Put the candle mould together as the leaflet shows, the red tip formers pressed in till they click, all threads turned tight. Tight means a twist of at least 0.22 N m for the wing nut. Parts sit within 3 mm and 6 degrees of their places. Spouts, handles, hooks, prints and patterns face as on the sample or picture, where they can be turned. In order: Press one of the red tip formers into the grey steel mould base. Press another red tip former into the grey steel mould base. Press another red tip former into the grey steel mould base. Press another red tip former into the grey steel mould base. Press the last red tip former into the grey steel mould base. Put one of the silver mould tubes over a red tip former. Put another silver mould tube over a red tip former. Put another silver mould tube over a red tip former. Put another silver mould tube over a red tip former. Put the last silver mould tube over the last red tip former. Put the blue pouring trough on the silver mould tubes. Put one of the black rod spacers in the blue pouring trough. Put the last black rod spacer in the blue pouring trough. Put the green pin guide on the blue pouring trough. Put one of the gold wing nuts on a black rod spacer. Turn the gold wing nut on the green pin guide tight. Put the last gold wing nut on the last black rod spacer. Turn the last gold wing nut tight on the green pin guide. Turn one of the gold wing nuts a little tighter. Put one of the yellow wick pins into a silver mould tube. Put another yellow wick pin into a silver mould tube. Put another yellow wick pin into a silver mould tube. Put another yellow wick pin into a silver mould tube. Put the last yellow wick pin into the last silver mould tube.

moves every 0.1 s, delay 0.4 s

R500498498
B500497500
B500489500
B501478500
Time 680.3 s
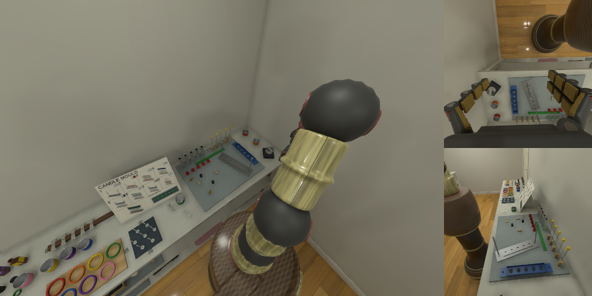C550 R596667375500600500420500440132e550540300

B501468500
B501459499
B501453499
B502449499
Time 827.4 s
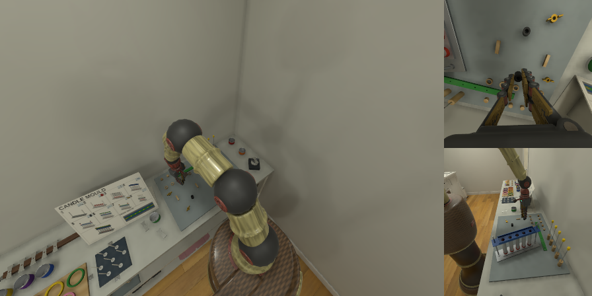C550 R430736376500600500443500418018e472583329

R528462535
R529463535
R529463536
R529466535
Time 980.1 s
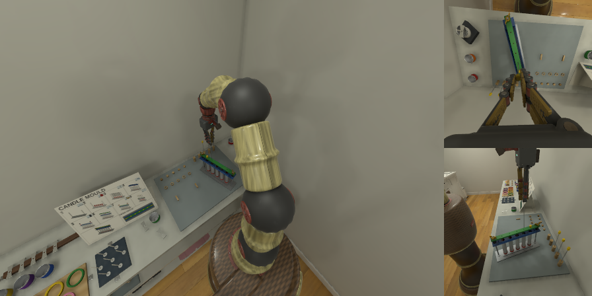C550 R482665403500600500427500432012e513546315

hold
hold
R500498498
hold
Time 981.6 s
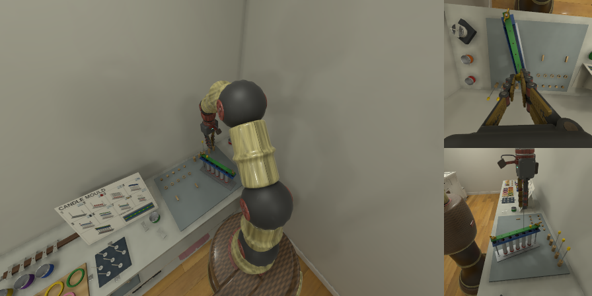C550 R483676403500600500427500432012e511550320

R500526499
R500520499
R500516499
R500515498
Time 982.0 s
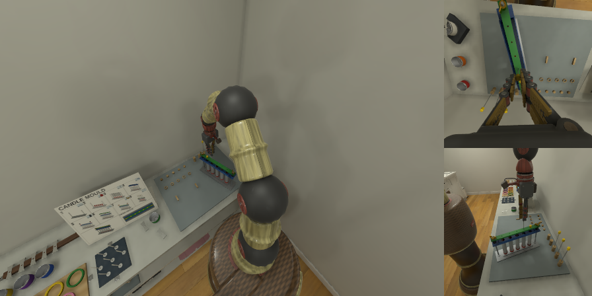C550 R483694403500600499427500432012e509557327

R500514499
R500512499
R500509499
hold
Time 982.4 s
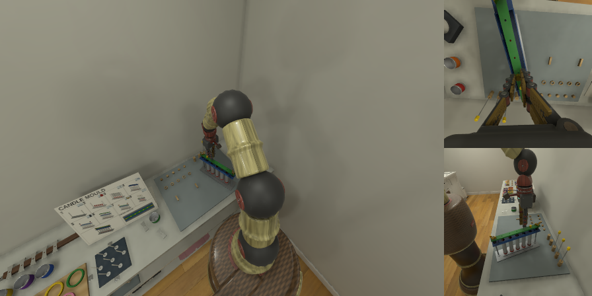C550 R482704403500600500427500432012e507562332

R501500498
R501498498
hold
R500498499500500500512
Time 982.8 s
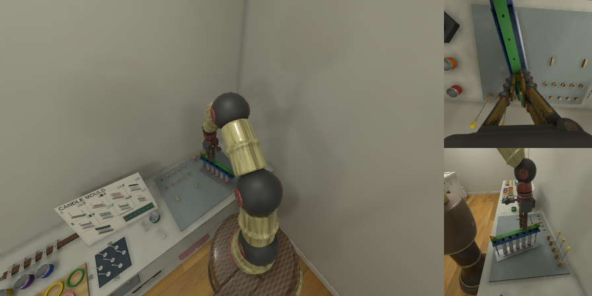C550 R482710403500600500427500432012e506565334

Re496499505
R500497499
hold
hold
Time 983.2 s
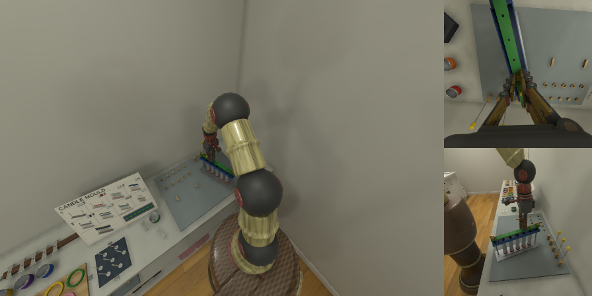C550 R482710403500600500427500432012e506565334

hold
hold
R500493499
R500487499
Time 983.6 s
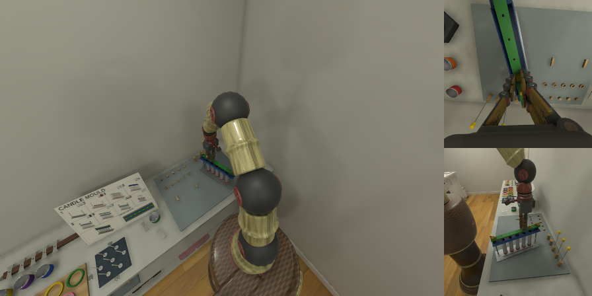C550 R482710403500600500427500432014e506564334

R500479499
R499475501
R494475511
R489481522
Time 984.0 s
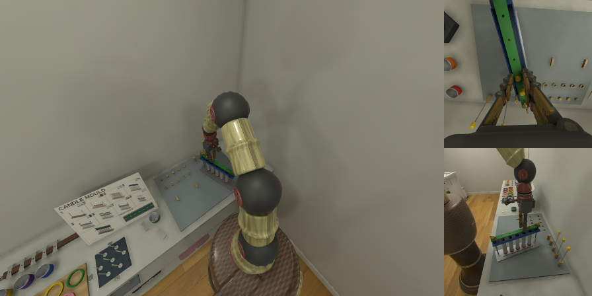C550 R482709403500600500427500432024e506564334

R482489536500499500500
R478495546
R475500551500499500500
R475502552501499500500
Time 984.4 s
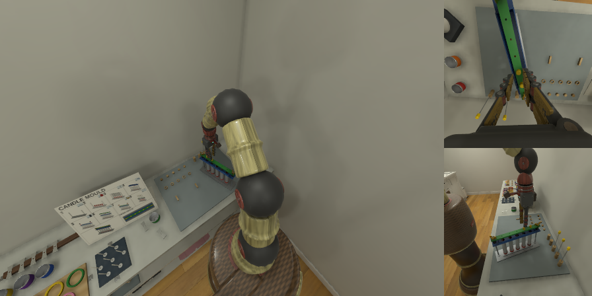C550 R481700405500600500427500432024e507560332

R476504550
R477505548501499500500
R480508540
R484511531
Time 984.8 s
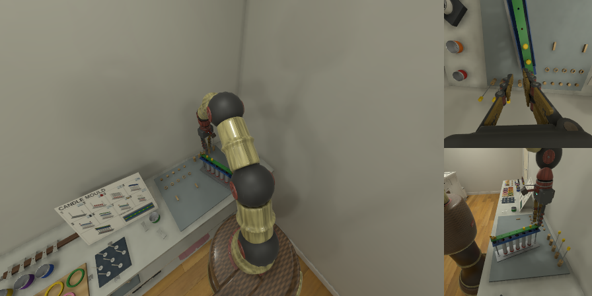C550 R473698423500600499428500431024e503569341

R490511518502499501500
R495509508
R499504501
hold
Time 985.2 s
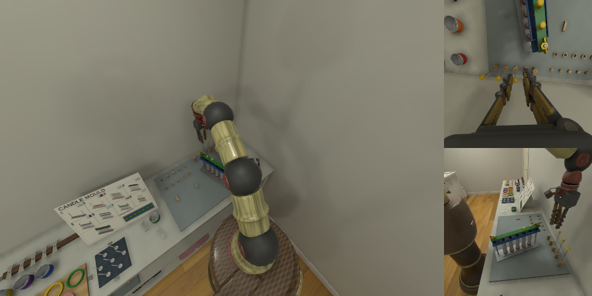C550 R463701442501600499429500430024e497586354

hold
hold
hold
hold
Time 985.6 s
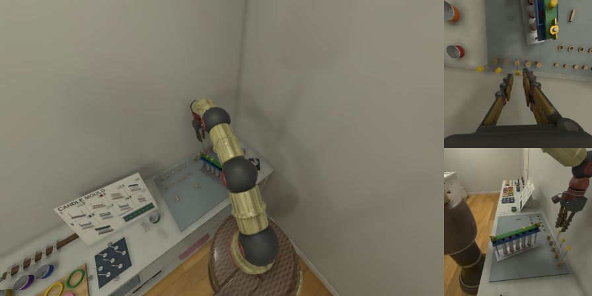C550 R461705448500600500429500429024e495592357

hold
hold
hold
hold
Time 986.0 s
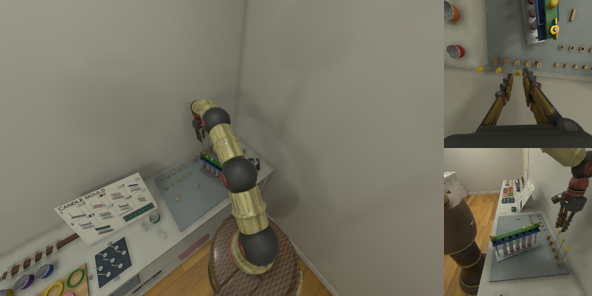C550 R461705448500600500429500429024e495592358

R500498497
hold
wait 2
R500501498
R501504498
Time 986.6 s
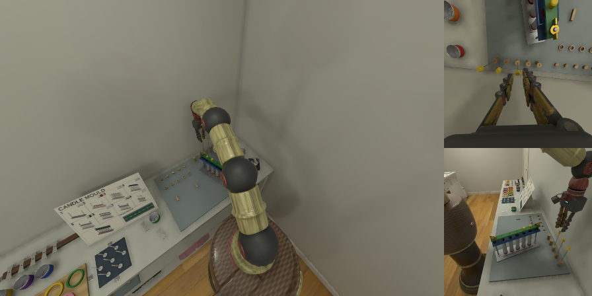C550 R461705448500600500429500429024e495592357

R501510498
R501513498
R501512497
R501507498
R500502498
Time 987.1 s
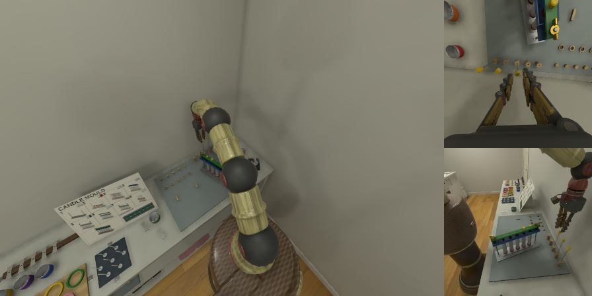C550 R461707448500600500429500429024e495593358

hold
R500498498
hold
R500498498500500500485
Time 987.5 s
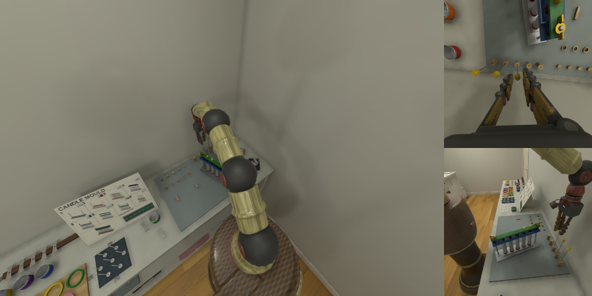C550 R461712447500600500429500429024e495595358

hold
R500499499
hold
hold
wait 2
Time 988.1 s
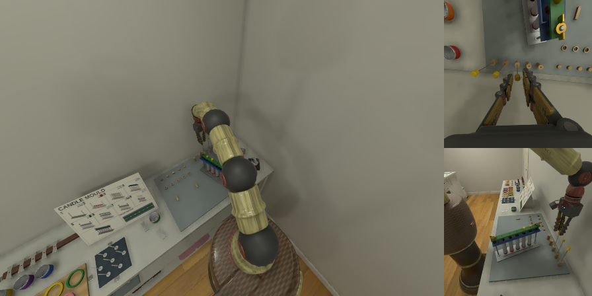C550 R461712447500600500429500429024e495595359

R500498498500500500497
R500498498500500500497
R500498498500500500497
R500497498500500500505
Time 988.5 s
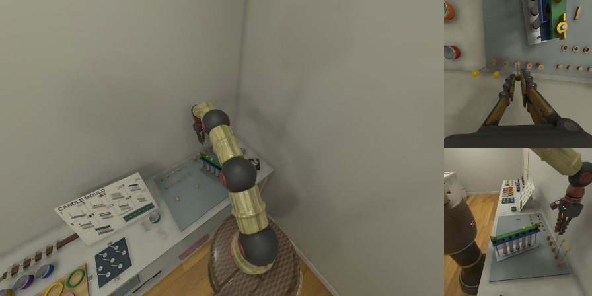C550 R461712448500600500429500429012e495596359

R500493498
R500488498
R500481498
R500476498
R500472498
R500471498
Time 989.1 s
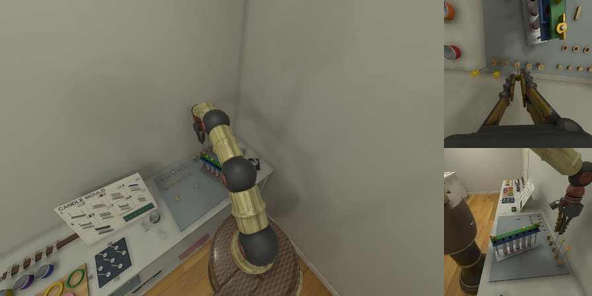C550 R461712448500600500429500429012e495595358

R501471496
R502470493
R508466484
R514464475
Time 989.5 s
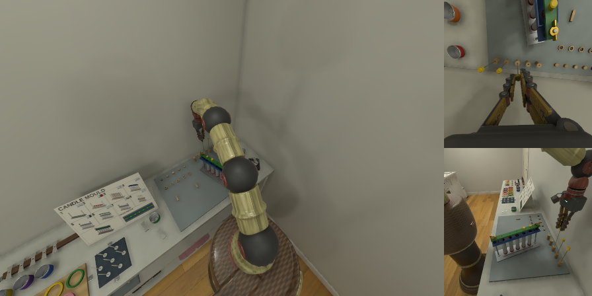C550 R461703448500600500429500429011e496591357

R519463466
R522464460
R523465458
R524467458
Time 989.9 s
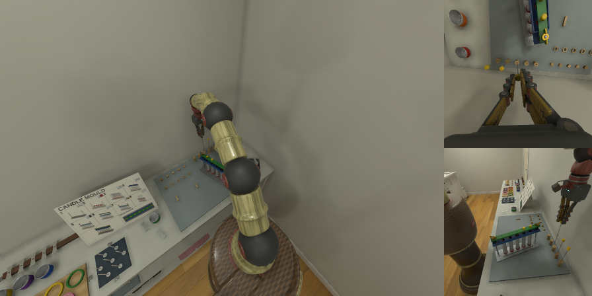C550 R463692445500600500429500429011e498582352

R524469458499501499500
R524469458
R524469457
R525471457
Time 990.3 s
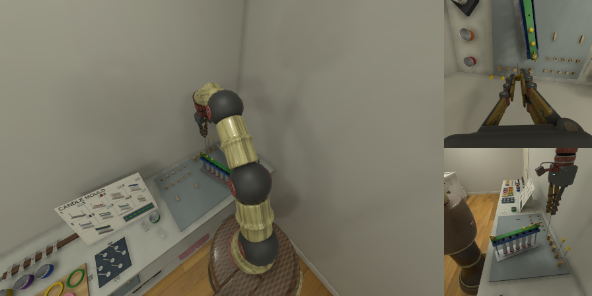C550 R471677431500600501429501429011e504564339

R524478458
R522485462
R517499470
R512509479
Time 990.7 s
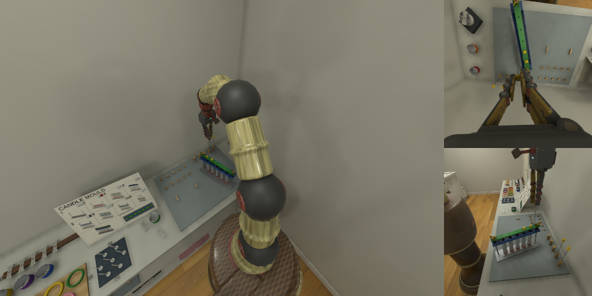C550 R481665414500600502429501430011e511550322

R506514489
R503511496
R501506499
R501501498
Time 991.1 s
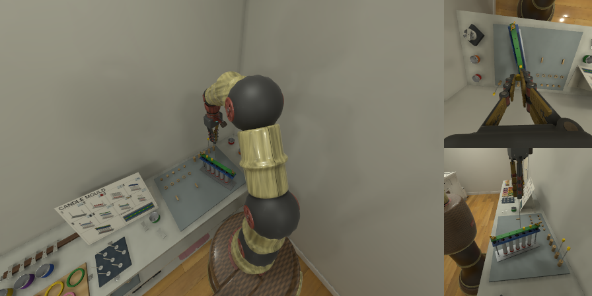C550 R489659400500600501429501430011e516542310

hold
hold
hold
hold
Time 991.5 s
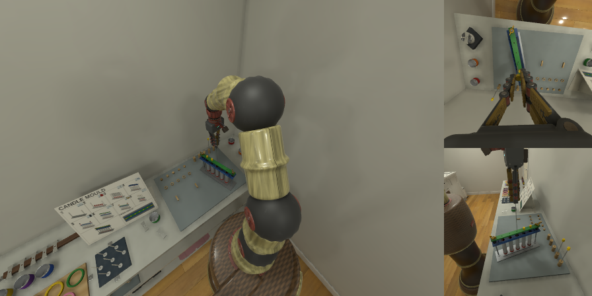C550 R491664397501600500429501430011e517543309

hold
hold
R501499499
R501499499
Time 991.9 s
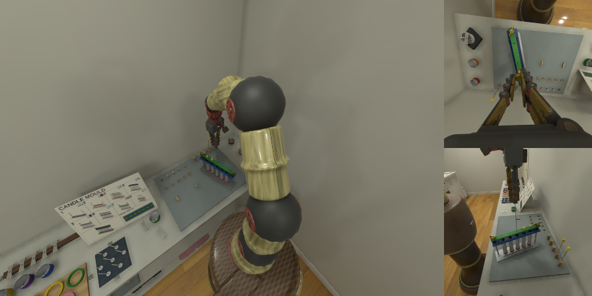C550 R491664397500600501429501430011e517543309

hold
hold
hold
hold
hold
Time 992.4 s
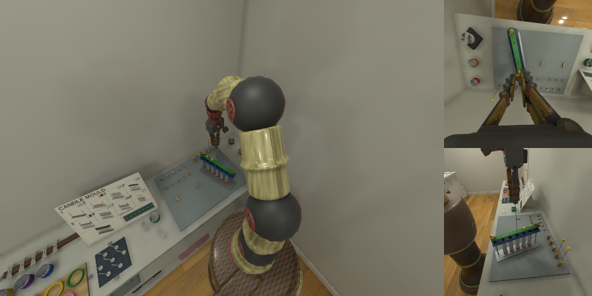C550 R491664397500600500429501430011e517543309

R499500498
R499502497
R498504496
R499504496
R499503497
R500502498
R500502499
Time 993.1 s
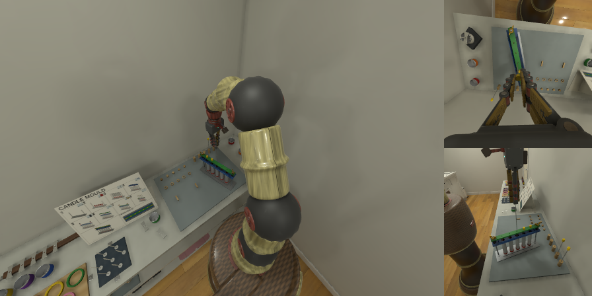C550 R490666396501600500429501430011e517543309

R501502499
hold
hold
hold
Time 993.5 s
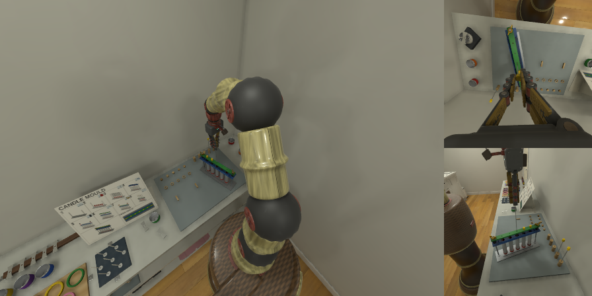C550 R490667396501600500429501430011e516543310

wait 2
R500503499
R500509499
R501519499
R501527500
R502536500
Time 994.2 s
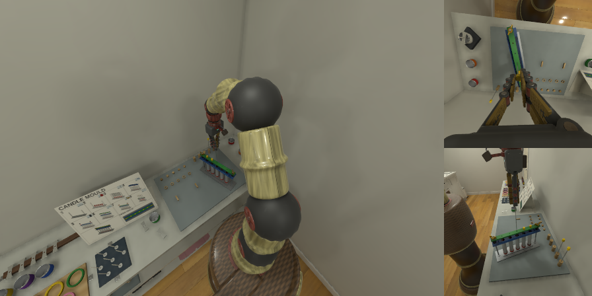C550 R490668396501600500429501430011e516544310

R502541500
R502543499
R501541499
R501534499
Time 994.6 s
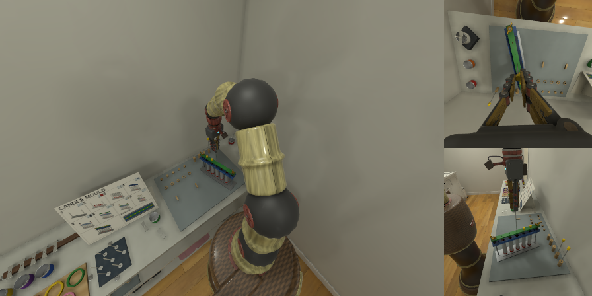C550 R490676396501600500429501430011e515546314

R501527499
R501520499
R501516499
R501514499
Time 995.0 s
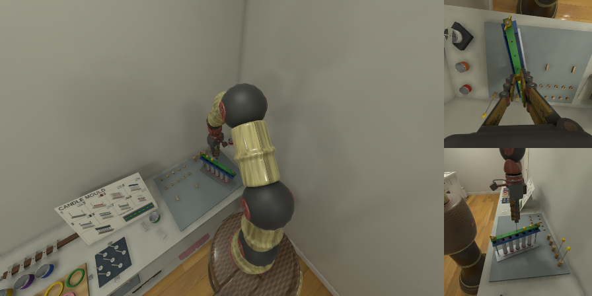C550 R491694396501600500429500430011e513553322

R500514499
R500512499
R500509499
hold
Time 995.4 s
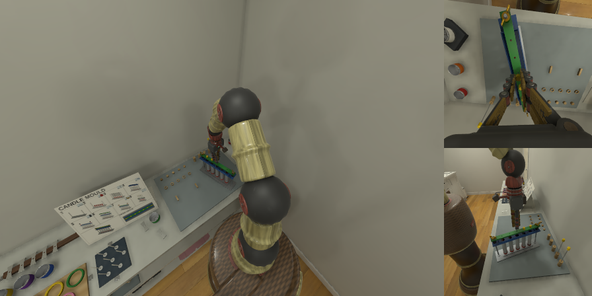C550 R491704397501600500429501430011e512558327

R501500499
hold
hold
R500499499500500500512
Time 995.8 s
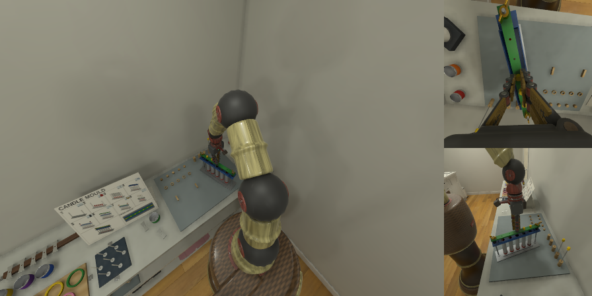C550 R491710397501600500429501430011e511561330

R500498499
hold
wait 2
R500497498
R500493498
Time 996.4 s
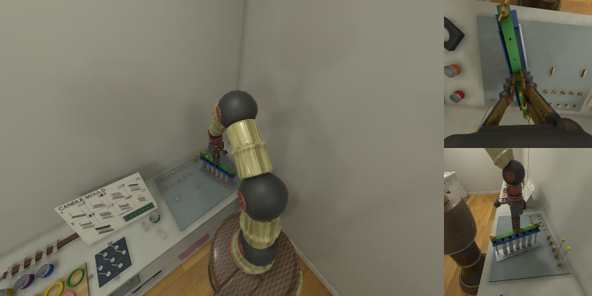C550 R491710397500600500429500430011e511561331

R500488498
R500480499
R499475502
R496476512
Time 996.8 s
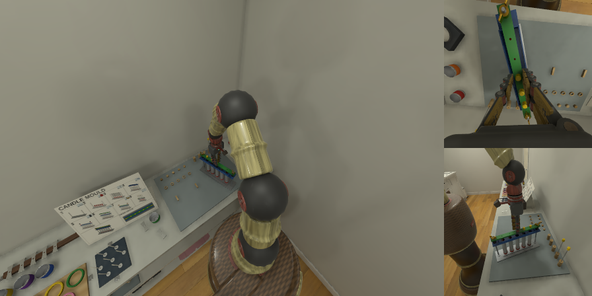C550 R491710397500600500429500430024e511561331

R492482523
R487488538
R484493549
R482498554
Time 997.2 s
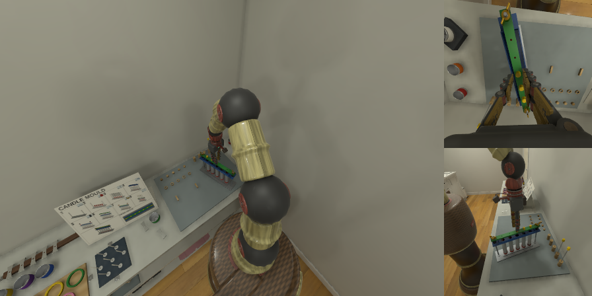C550 R491703397500600501429501430024e512558327

R482500555
R482501554
R483502554
R482504553
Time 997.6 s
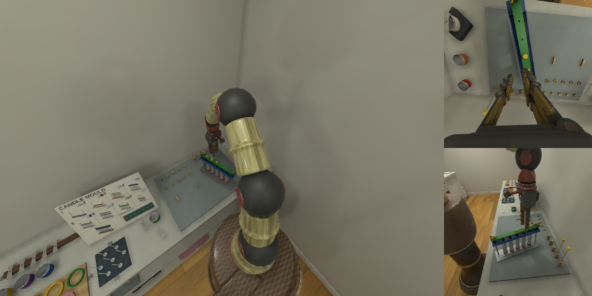C550 R486698412501600500429500430024e509562335

R483506551
R485509543
R488511534
R492510520502499501500
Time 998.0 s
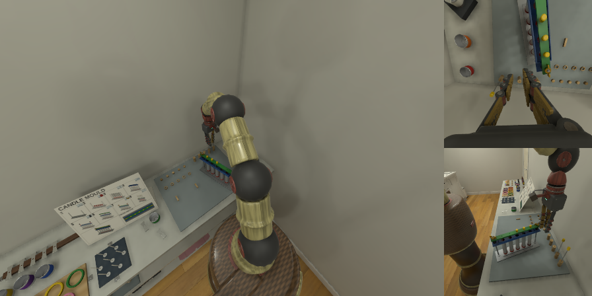C550 R479699434501600499429500430024e505575348

R496507509
R499503501
hold
hold
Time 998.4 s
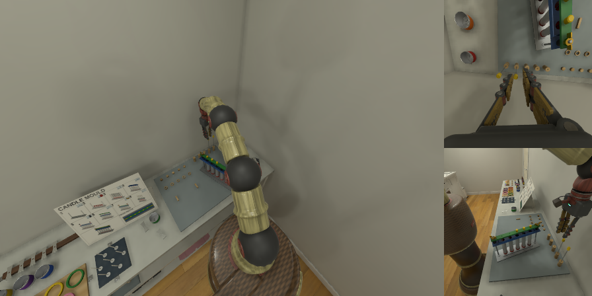C550 R473703453501600499429500430024e501593359

R500498499500500500500
hold
hold
hold
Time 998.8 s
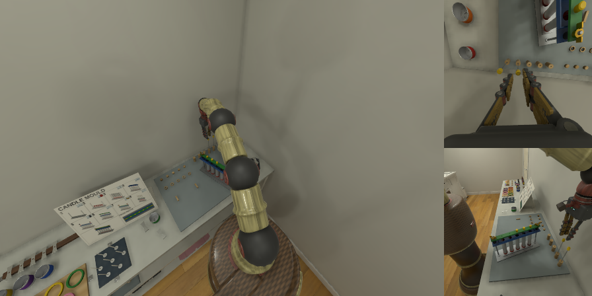C550 R472705456500600500429500429024e501597362

hold
R500497496
R500497496
hold
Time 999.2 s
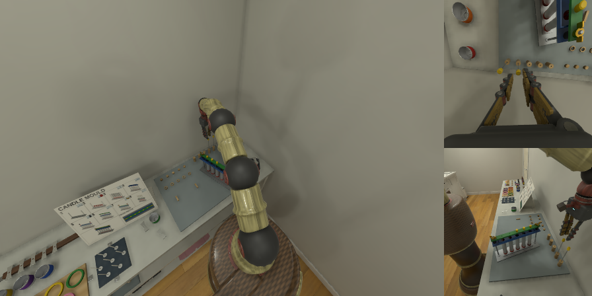C550 R472706456500600500429500429024e501597362

hold
hold
hold
hold
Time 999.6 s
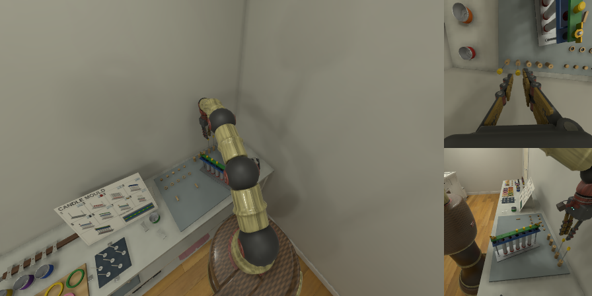C550 R472705456500600500429500429024e501596361

hold
R500501498
R500505497
R501510497
R501513498
R501512498
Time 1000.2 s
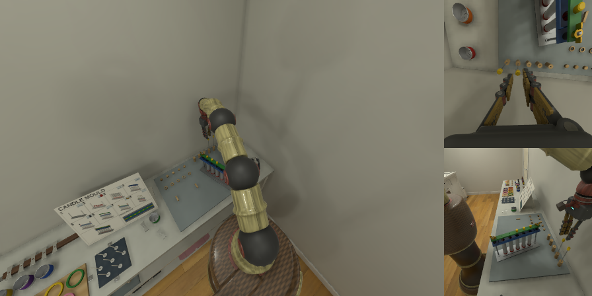C550 R472705456500600500429500429024e501596361

R500508498
R500502498
hold
hold
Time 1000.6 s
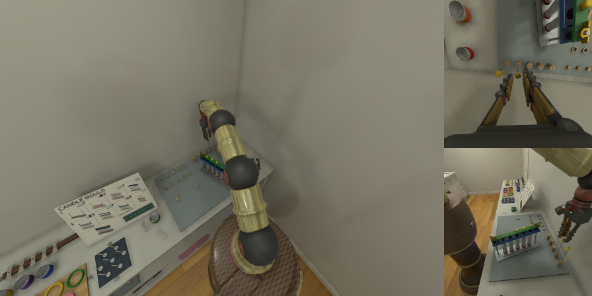C550 R472711456500600500429500429024e501598362

hold
hold
hold
R500499498
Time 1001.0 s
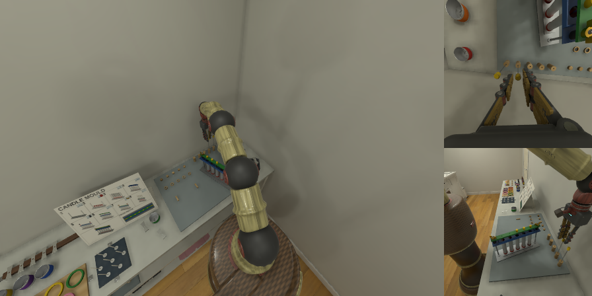C550 R472712455500600500429500429024e501600363

hold
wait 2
R500498499500500500485
R500499499
hold
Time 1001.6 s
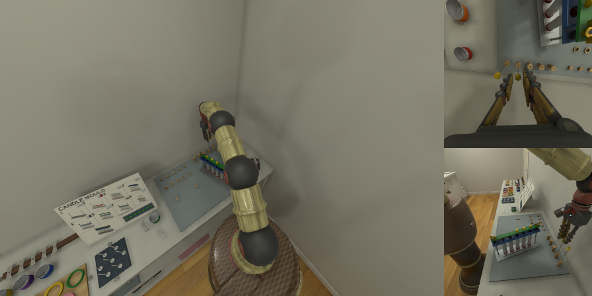C550 R472713455500600500429500429024e501600363

hold
hold
hold
hold
hold
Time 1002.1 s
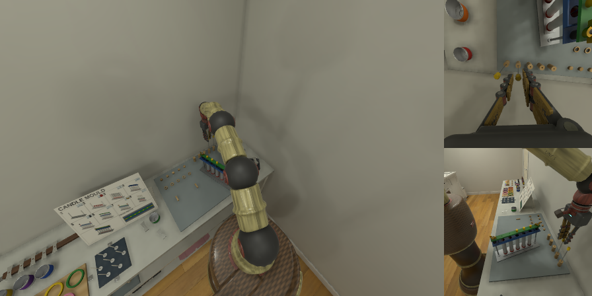C550 R472713456500600500429500429020e501600363

hold
hold
R500493498
R500487498
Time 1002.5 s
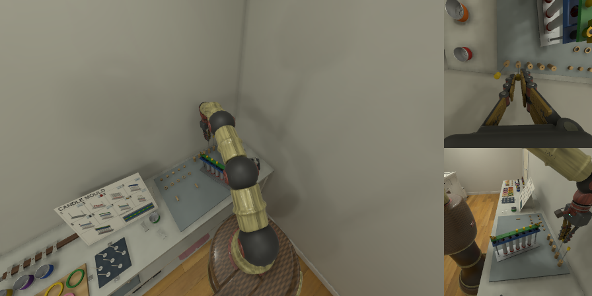C550 R472713456500600500429500429012e501600363

R500479498
R500475497
R500471497
R500470497
R501469495
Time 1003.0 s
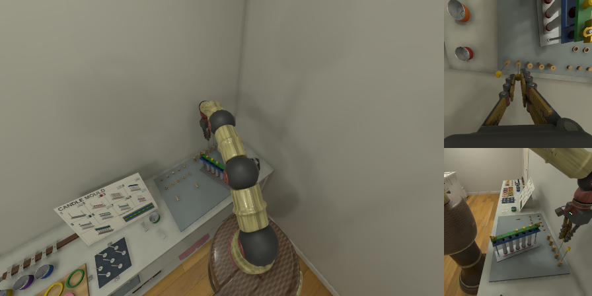C550 R472710456500600500429500429012e501599362

R503466489
R509465476
R515467462
R520469453
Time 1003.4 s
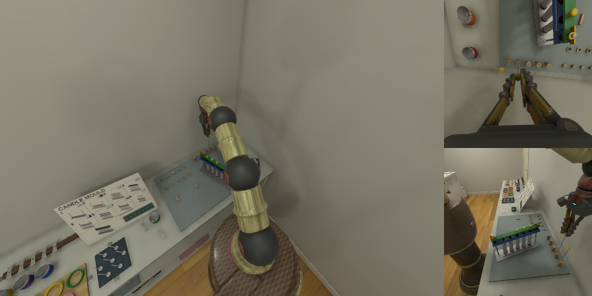C550 R472699455500600500429500429012e501593360

R521472449
R521475449
R520476450
R520475451
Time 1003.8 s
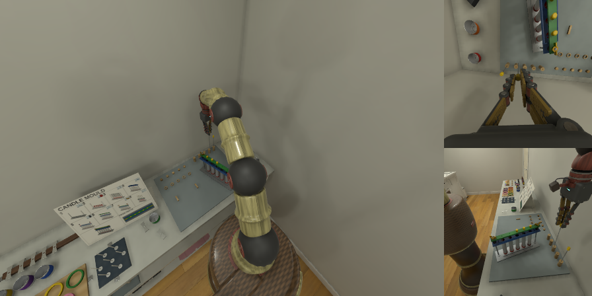C550 R477686444500600501429500429012e505579351

R521475451
R521475450
R521475450
R520475451
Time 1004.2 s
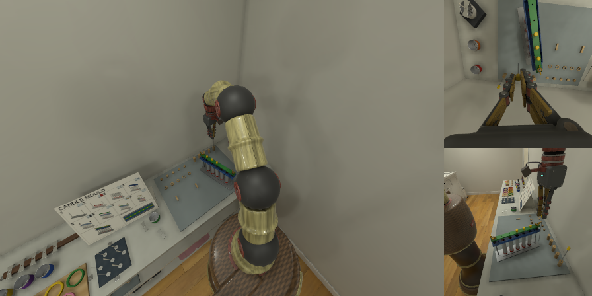C550 R485676425500600501429501429012e510560336

R518479454
R515486462
R512495471
R508503483
